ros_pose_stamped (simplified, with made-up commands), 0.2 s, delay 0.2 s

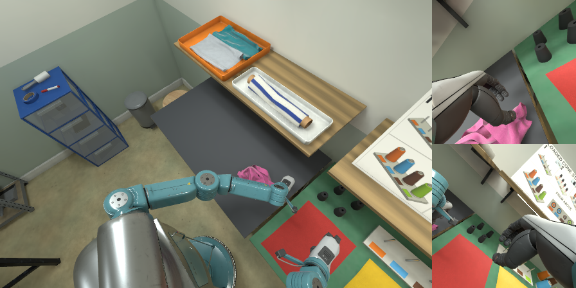R 526 -243 283, 26 0 -97, 97 0 26, 30, tips 15 25 124, 21 69 126, 4 69 125. L 648 -12 64, 2 1 -100, -95 -30 -2, 35, tips 15 -21 124, 21 -71 125, 4 -72 125. Base. Camera 300 -132 1073, 21 47 -86, 79 -59 -13
right_pose: {position: {x: 0.5261, y: -0.2434, z: 0.2828}, orientation: {x: 0.701, y: 0.701, z: 0.092, w: 0.092}}
right_gripper: {position: 0.0296}
right_thumb: {thumb_x: 0.0148, thumb_y: 0.0245, thumb_z: 0.1242}
right_index: {index_x: 0.0210, index_y: 0.0691, index_z: 0.1256}
right_middle: {middle_x: 0.0041, middle_y: 0.0692, middle_z: 0.1254}
left_pose: {position: {x: 0.6479, y: -0.0124, z: 0.0639}, orientation: {x: -0.807, y: 0.591, z: -0.005, w: 0.010}}
left_gripper: {position: 0.0349}
left_thumb: {thumb_x: 0.0147, thumb_y: -0.0214, thumb_z: 0.1239}
left_index: {index_x: 0.0209, index_y: -0.0712, index_z: 0.1249}
left_middle: {middle_x: 0.0042, middle_y: -0.0715, middle_z: 0.1252}
base: {forward: 0.0000, left: 0.0000, turn_left: 0.000}

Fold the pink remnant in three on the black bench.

right_pose: {position: {x: 0.5261, y: -0.2432, z: 0.2825}, orientation: {x: 0.701, y: 0.701, z: 0.092, w: 0.092}}
right_thumb: {thumb_x: 0.0149, thumb_y: 0.0243, thumb_z: 0.1242}
right_index: {index_x: 0.0210, index_y: 0.0688, index_z: 0.1255}
right_middle: {middle_x: 0.0041, middle_y: 0.0692, middle_z: 0.1253}
left_pose: {position: {x: 0.6507, y: -0.0113, z: 0.0585}, orientation: {x: -0.795, y: 0.606, z: 0.001, w: 0.003}}
left_gripper: {position: 0.0347}
left_thumb: {thumb_x: 0.0150, thumb_y: -0.0218, thumb_z: 0.1238}
left_index: {index_x: 0.0212, index_y: -0.0718, index_z: 0.1252}
left_middle: {middle_x: 0.0042, middle_y: -0.0715, middle_z: 0.1250}
base: {forward: 0.0000, left: 0.0001, turn_left: 0.000}
